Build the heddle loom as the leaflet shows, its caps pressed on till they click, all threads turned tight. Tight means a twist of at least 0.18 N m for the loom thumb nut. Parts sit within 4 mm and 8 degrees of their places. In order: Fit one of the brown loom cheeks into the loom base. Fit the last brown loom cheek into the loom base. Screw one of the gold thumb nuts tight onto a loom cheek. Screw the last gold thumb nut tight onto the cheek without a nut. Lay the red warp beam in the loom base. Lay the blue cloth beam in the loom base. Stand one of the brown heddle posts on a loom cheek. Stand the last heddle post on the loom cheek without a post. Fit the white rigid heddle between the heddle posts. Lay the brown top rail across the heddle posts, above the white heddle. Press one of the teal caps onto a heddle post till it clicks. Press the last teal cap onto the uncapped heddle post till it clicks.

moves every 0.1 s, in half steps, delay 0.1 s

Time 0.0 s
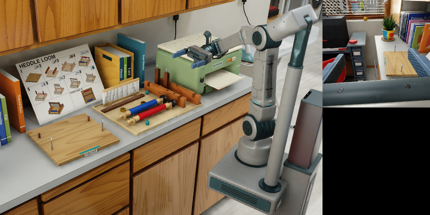C528 R532670670424507435435492575110e610628637

hold
B500500502
B500500508
B500500518
B500500529
R500500498 B500500538
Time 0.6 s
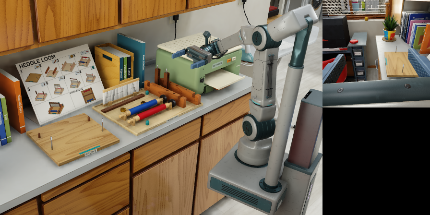C528 R530670667426507433432492573110e609628637

B500500545
B500500553
B500500560
B500500566
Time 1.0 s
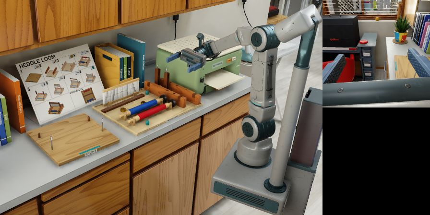C528 R525670654436507423423492564110e607628634

R500500498 B500500571
B500500576
B500500581
B500500585
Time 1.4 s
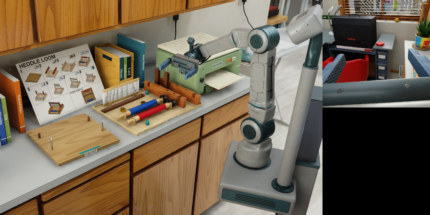C528 R520670632453507412412492546110e604628629

B500500587
B500500588
B500500588
B500500588
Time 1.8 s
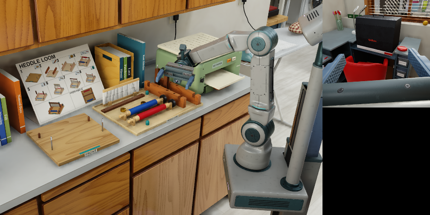C528 R520670605476507403403492523110e602628623

B500500586
B500500583
B500500579
B500500574
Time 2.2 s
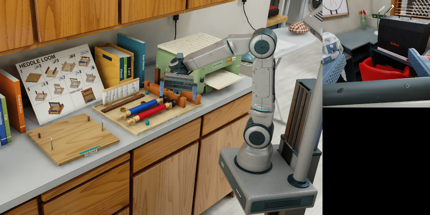C528 R526670580500507400400492499110e602628617

B500500568
B500500562
B500500555
B500500547
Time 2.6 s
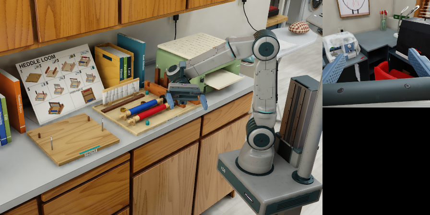C528 R536670561519507402402492480110e603628612

B500500539
R498500500 B500500531
B500500522
R498500502 B500500512
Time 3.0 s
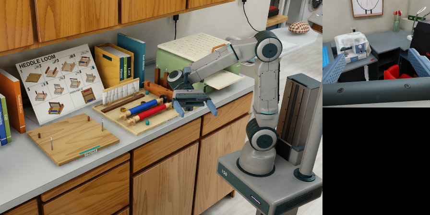C528 R542670551530507405405492470110e603628610

B502500504
B511500500
B526500499
B541500499
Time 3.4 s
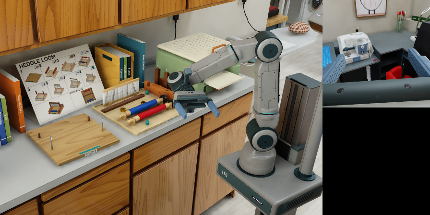C528 R541669550531507405405492469110e600628608

B553500499
B560500500
B562500500
B560500500
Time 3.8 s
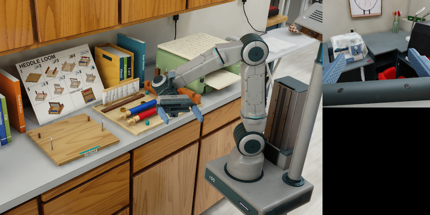C528 R522670537531507405405492469110e580628595

B554500500
B544500500
B530500500
B514500500
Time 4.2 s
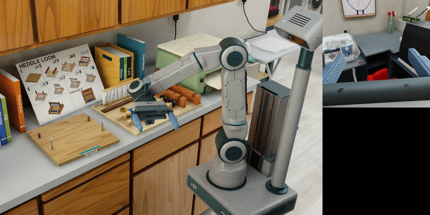C528 R504670526531507405405493469110e564628585

B504500497
B500500490
B502500480
B504500470
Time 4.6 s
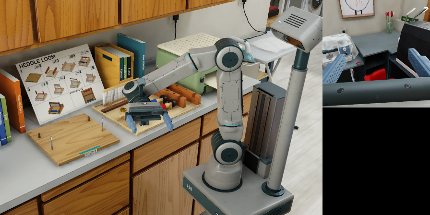C528 R502670526529507405405492470110e563628585

R498500502 B506500461
B507500453
B508500445
B509500438
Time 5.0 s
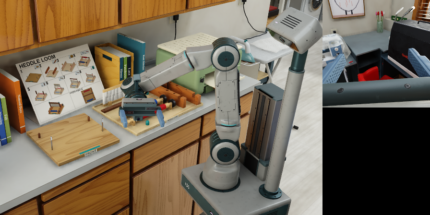C528 R492670535518507402402492481110e559628586

B510499432
R498500502 B510499427
B511499422
B511499419
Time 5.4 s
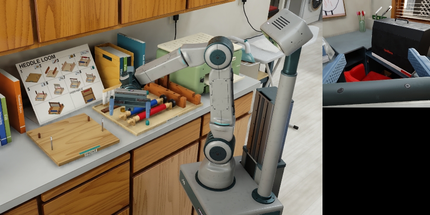C528 R479670553499507400400492501110e555628590

B512499415
B512499413
B513499412
B513499412
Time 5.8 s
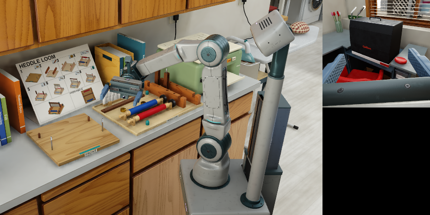C528 R468670578475507403403492525110e551628596

B512499414
B512499416
B511499419
B511499423
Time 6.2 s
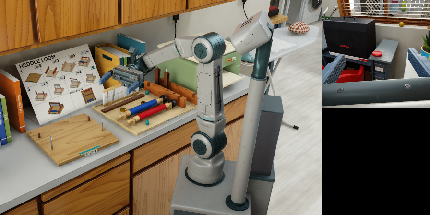C528 R464670605452507412412492547110e548628602

B510499428
B510499435
B509499442
R500500498 B507499449
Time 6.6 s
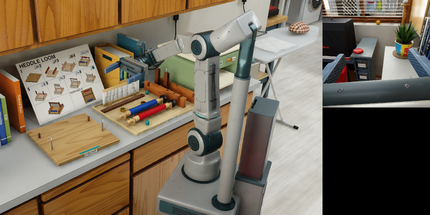C528 R465670628436507424424492564110e547628608

B506499457
B505499465
B504499474
B502500483
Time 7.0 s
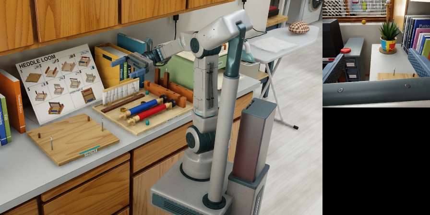C528 R468670641427507432432492573110e547628611

R500498498 B501500492
hold
hold
hold
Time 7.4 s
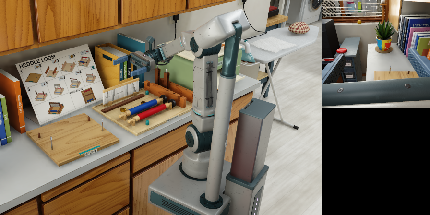C528 R468670643425507434433492574110e547628611

R511516531500510494500
R523532562499522486500
R535544583499528482500
R539546587498530480494
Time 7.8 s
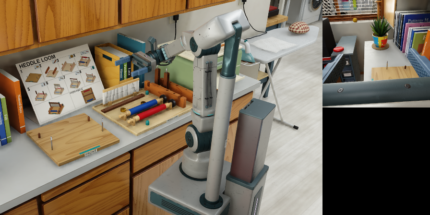C528 R471674651420511441441497580110e547628614

R541548587498532478500
R547548586498534478492
R553550582498534478500
R555550580498532478493
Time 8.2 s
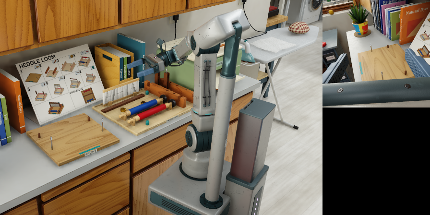C528 R481684669411523461461505592100e548629617

R559550577498532478500
R562550575498532478492
R566550571498532480500
R570550568498532480491
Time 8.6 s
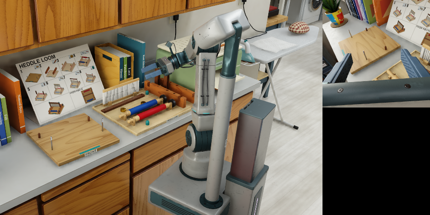C528 R493694685409536481484511598085e549629621

R574552568498534478500
R578552566498534478492
R578550564498532478500
R580552564498532478492
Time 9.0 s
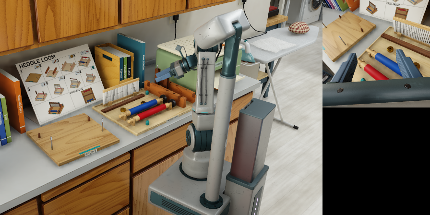C528 R508705698413549502509513599068e550630625

R580552564498532478500
R579550562498532478494
R579550562498532478500
R582550563498534478495
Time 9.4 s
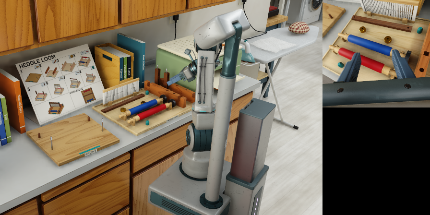C528 R525715711424562519533512594054e551632630

R582550563498534478500
R580550564498532478500
R578550566498532478500
R578550564498532480500
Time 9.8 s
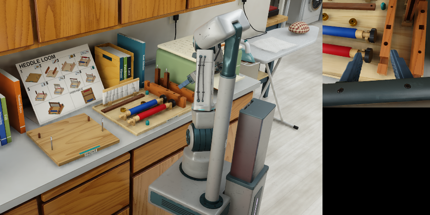C528 R542726725440573534555507583049e551635638

R567544557499528482500
R552534544499522486497
R528518526499514490500
R511506509
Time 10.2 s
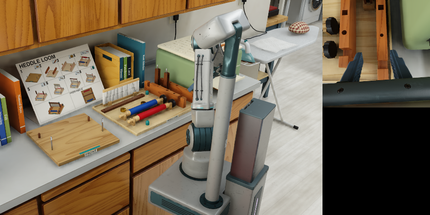C528 R554734735456579542570501572046e550638645

hold
hold
hold
hold
R494520502
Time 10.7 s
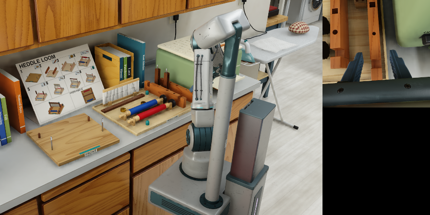C528 R555734736457580543571500571046e550638645

R489538507502502502500
R485548511
R487542511
R489536509
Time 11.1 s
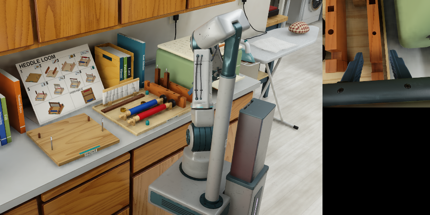C528 R553741738457579544571500570046e550641650

R489530509
R494518504
R498506502
hold
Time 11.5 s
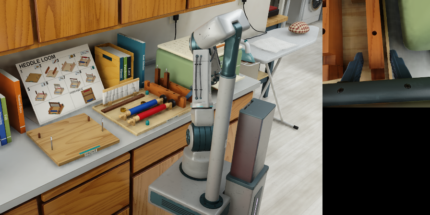C528 R551746739457579544571500570046e549643653

R500500500
R500500500500500500460
R500500500500500500460
R500500500500500500463
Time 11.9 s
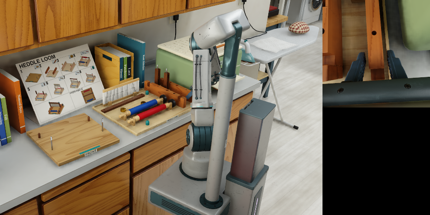C528 R551746739457579544571500570022e549643653

hold
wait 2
Re518496497
Re535494491
Re545494488
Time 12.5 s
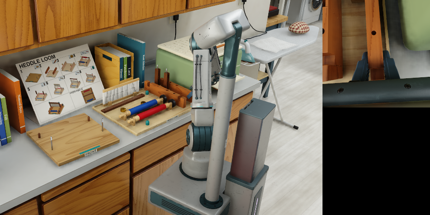C528 R551746739457579544571500570022e553642653

Re547496488
Re547498490
R500498500e545498490
Re545500490
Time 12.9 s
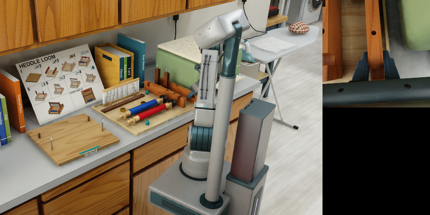C528 R551747739458579544571500570022e562642650

Re545502490
Re545504490
Re546504492
R500496500e546506492
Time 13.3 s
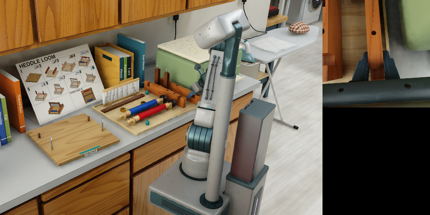C528 R551747739458580543571499570022e571642649

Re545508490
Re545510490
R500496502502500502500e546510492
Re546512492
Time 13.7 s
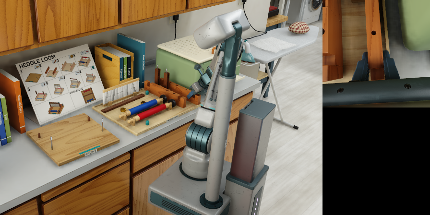C528 R551747739458580543571499570022e580644647

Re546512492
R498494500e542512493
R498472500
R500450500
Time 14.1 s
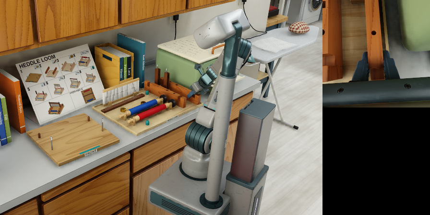C528 R551746739458580543571499570023e586645645

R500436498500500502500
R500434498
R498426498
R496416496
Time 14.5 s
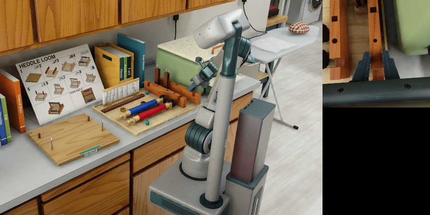C528 R551733739457579543571500570022e580640639

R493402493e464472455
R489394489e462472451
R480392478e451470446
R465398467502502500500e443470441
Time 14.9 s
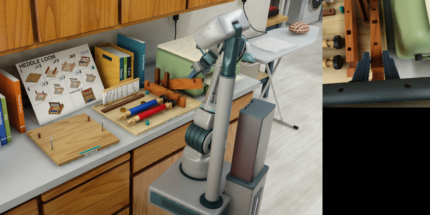C528 R549713737458579543572500570022e571633629

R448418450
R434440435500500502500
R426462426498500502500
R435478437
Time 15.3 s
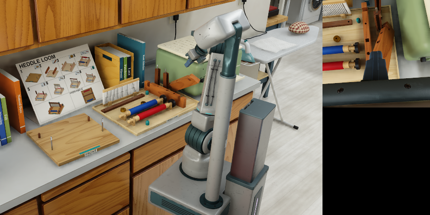C528 R538697726458579545573499569000e556628613

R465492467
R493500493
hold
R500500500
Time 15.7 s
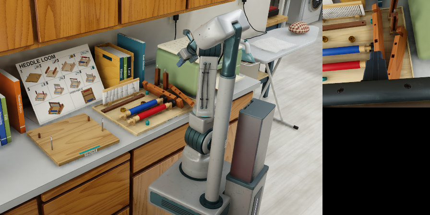C528 R532696720458579545573500569000e551628609

hold
R495510506505486486500
R485522513511466465510
R476532520516446447506
